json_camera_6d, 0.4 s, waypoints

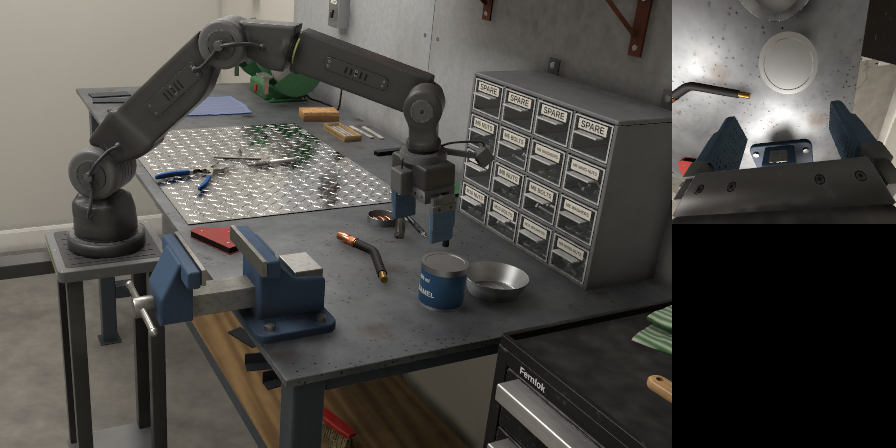R 133 -5 1224, 2 91 41, 45 36 -82, 94. Camera 583, 6 -93 -37
{"arm": {"position": [0.133, -0.005, 1.224], "rotation": [0.892, -0.205, 0.402, 0.450, 0.359, -0.818], "gripper": 0.094}}

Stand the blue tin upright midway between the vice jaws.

{"arm": {"position": [0.178, 0.027, 1.249], "rotation": [0.891, -0.115, 0.439, 0.449, 0.354, -0.820], "gripper": 0.094}}
